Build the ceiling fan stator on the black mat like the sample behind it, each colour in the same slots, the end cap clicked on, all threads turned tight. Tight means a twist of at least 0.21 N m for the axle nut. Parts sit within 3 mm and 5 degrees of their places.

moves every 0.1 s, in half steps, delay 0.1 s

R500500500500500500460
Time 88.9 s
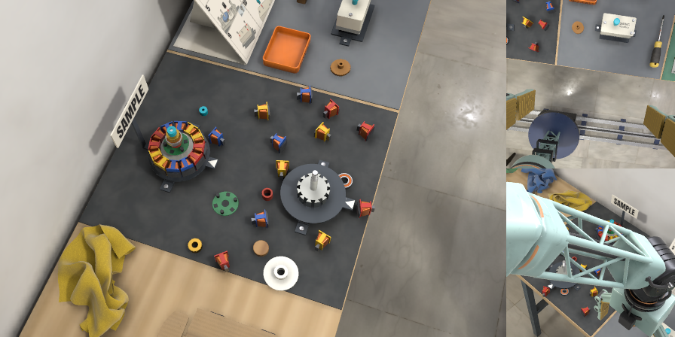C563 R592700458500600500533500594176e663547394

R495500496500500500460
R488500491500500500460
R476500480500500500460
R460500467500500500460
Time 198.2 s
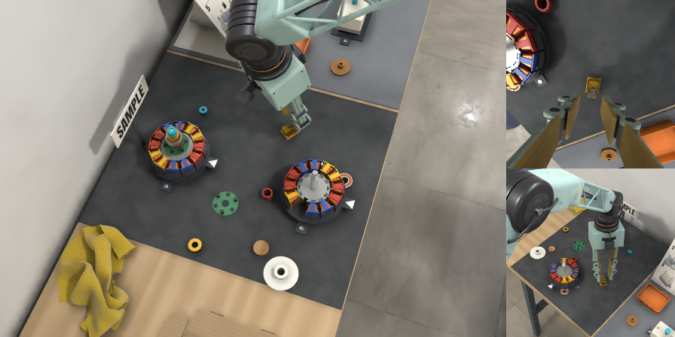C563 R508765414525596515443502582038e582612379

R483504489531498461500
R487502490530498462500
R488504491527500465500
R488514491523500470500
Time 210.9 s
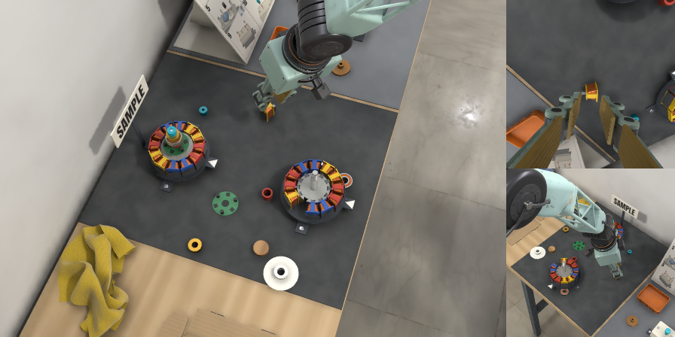C563 R497764424475594524414489450035e594596382

R496498499515488489500
hold
hold
hold
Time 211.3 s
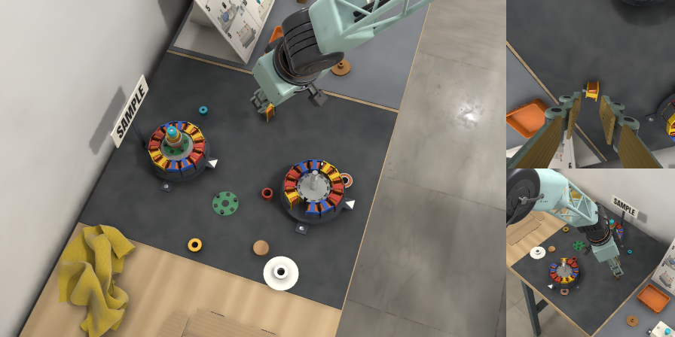C563 R497764424479593531418500443035e591597377

hold
R497508501
R496518505500502500500
R493524506
R495522507500502500500
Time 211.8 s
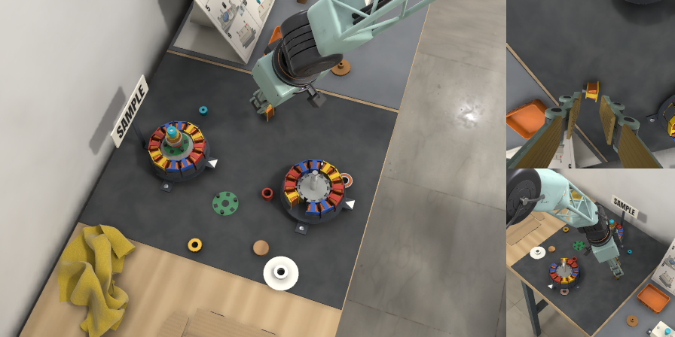C563 R496766424479593531417500444035e590599378

R496514505
R499510504
R499504502
hold
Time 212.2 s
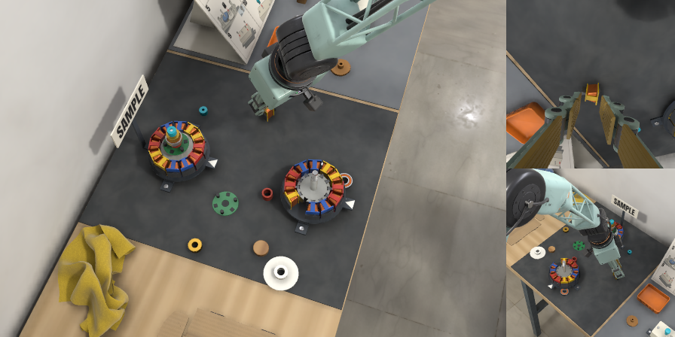C563 R495769425479593531417500444035e588602379

hold
R500500500500500500477
hold
hold
hold
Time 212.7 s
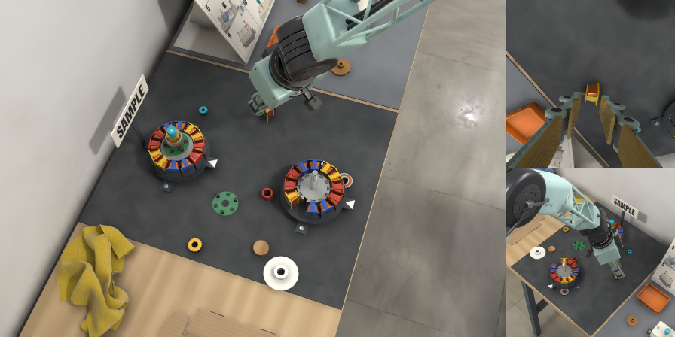C563 R495769425479593531417500444031e588602379

hold
hold
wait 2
R500490500
R501478496
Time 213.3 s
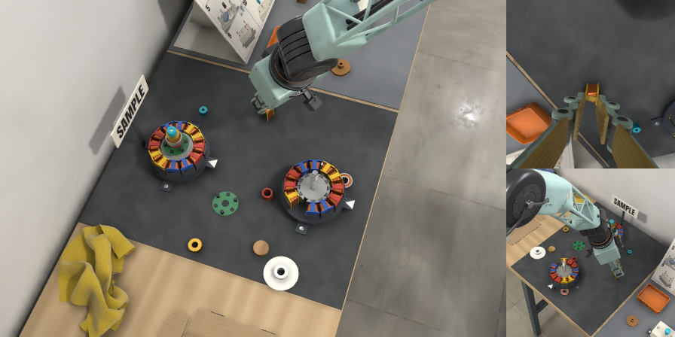C563 R495769425479593531417500444021e588602379

R505456483500498500500
R507438466500494500500
R516424439499490497500
R520422418499486497500
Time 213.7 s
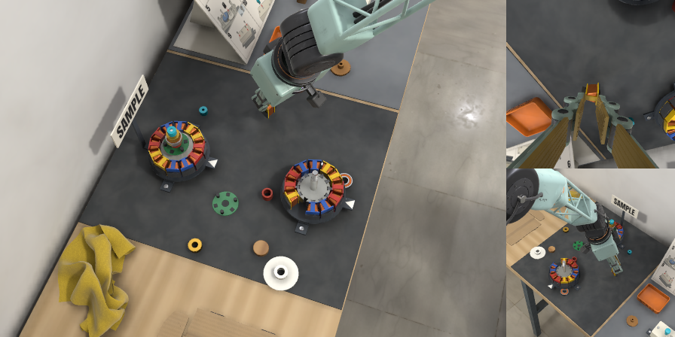C563 R496761422478592531418499443021e592595376

R526432398499482497500
R529450389499480497500
R531476385498480495500
R532490383498480495500
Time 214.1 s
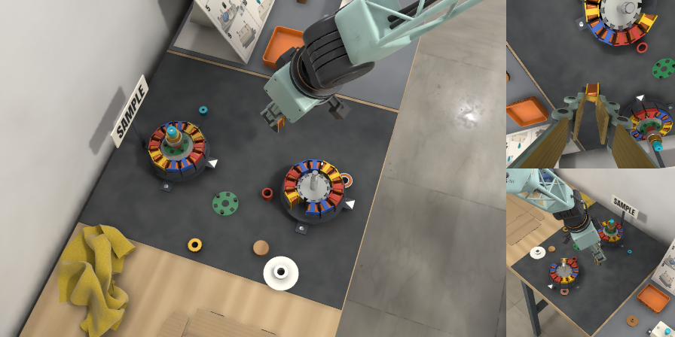C563 R501746401473592528426500433021e602581364

R529500384497480497500
R530502387496482499500
R527504401496482499500
R524510419499484497500
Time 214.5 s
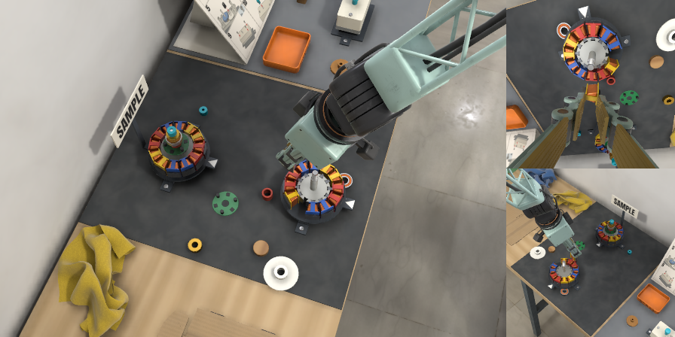C563 R508745377470592525436500423021e606575351

R516524444499490497500
R510536465496494499500
R504536484
R502528494
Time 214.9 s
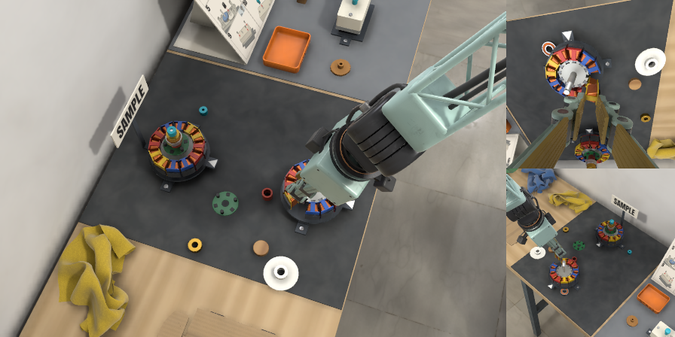C563 R511748365469592523443501418021e606575344

R503514499
R502504501500500500500
hold
hold
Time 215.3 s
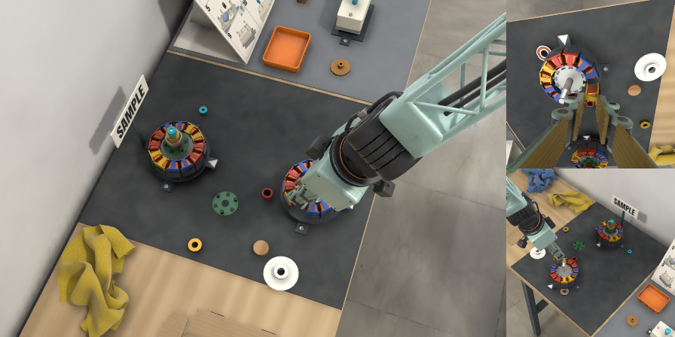C563 R512753363469593521443500418021e604577345

R497506501
R497512501
R497518501
R500522500
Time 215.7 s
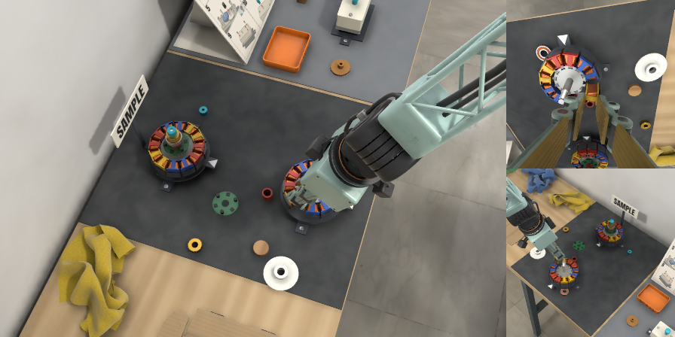C563 R511754363469593521443500418021e603578345

R500524500
R500526500
R500524500
R500522500
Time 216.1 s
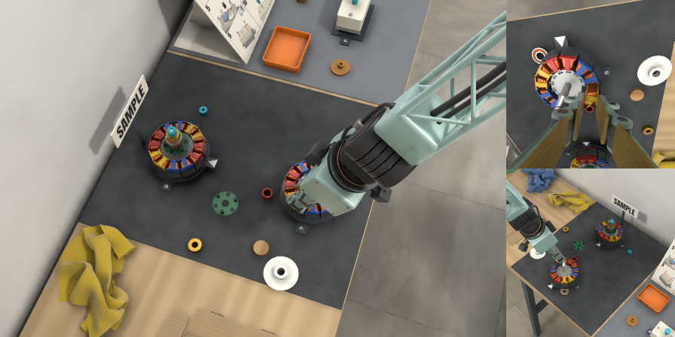C563 R511759364469593521443500418021e600581345

R500518500
R500514500
R500508500
R500504500
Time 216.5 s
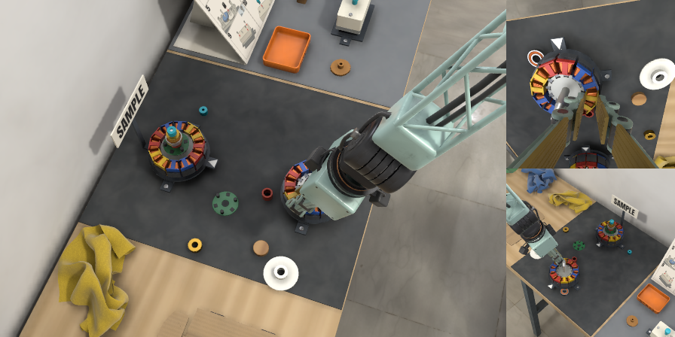C563 R511763364469593521443500418021e597583345

hold
hold
R500502500500500500510
R500502500500500500508
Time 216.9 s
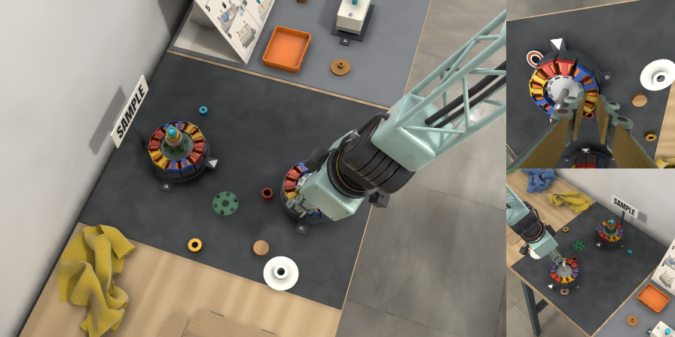C563 R511764364469593521443500418021e597584345

hold
R500500500
hold
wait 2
R500490500
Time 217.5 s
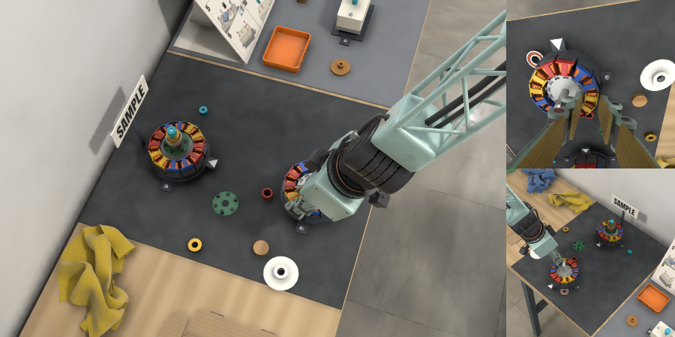C563 R511764364469593521443500418030e597584345

R500480500
R500466500
R501460498
R499466493499500497500
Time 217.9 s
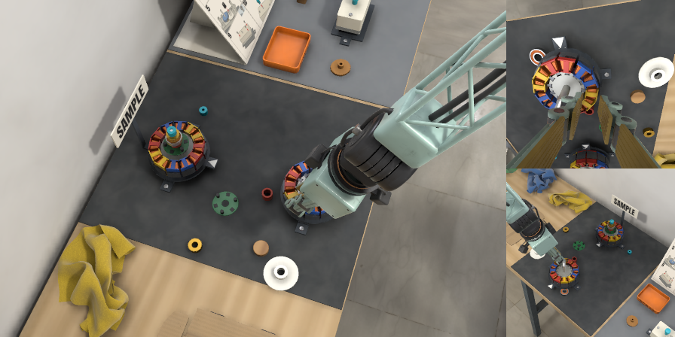C563 R511760363469593521443500418030e599581345

R495478485498500495500
R489498474495500491500
R485504462492500488500
R483510452491500486500
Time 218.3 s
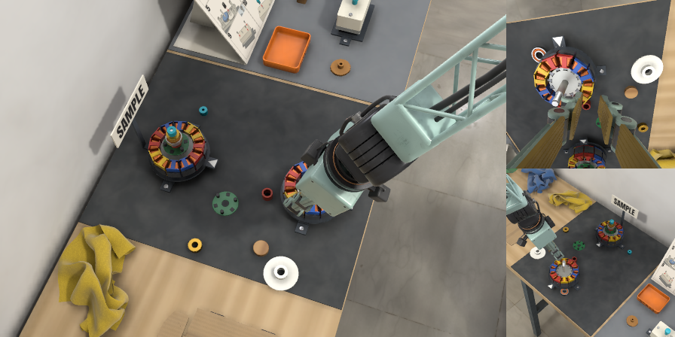C563 R510755361471594520443500418030e602579344

R479522440488500482500
R475532428484500481500
R473544422483500478500
R471554422483500478500
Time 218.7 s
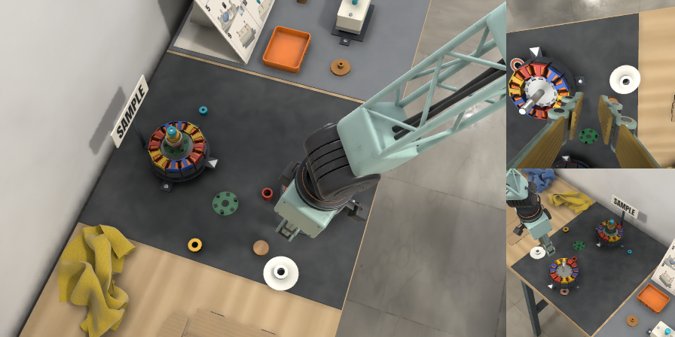C563 R506759348485598512443501418030e595586340

R474556431484498481500
R483544452486498488500
R491524475490500494500
R497508492
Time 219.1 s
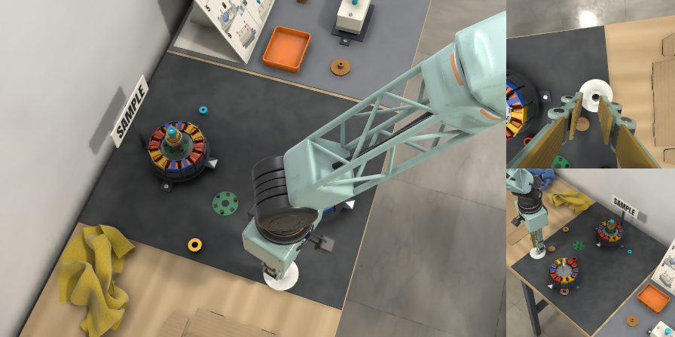C563 R501770333500600503444502417030e584601336

R498504499
hold
hold
hold
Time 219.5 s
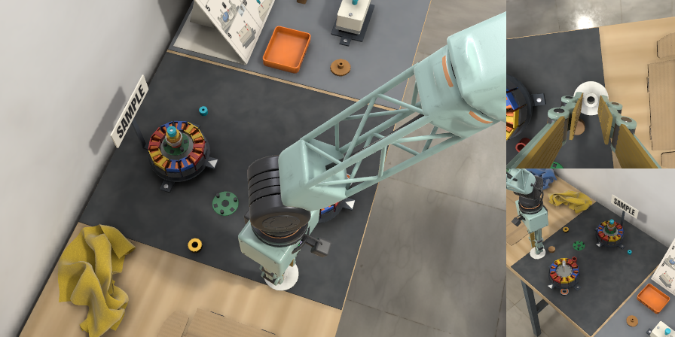C563 R500771332501600500443501418030e583602336

R500508500499500502510
R497518501
R499526502
R500524500
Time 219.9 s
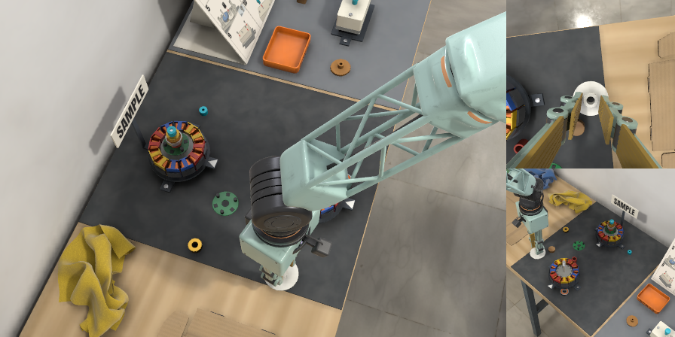C563 R500772332500600500443500417037e583603336

R500518500
R500510500
R500504500
hold
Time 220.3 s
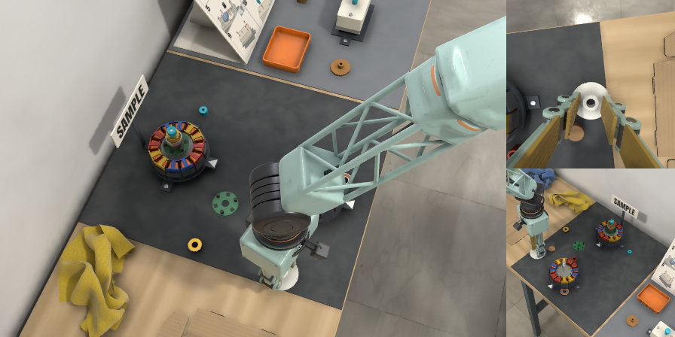C563 R500777332500600500443500418040e581606336

hold
R500500500500500500477
hold
hold
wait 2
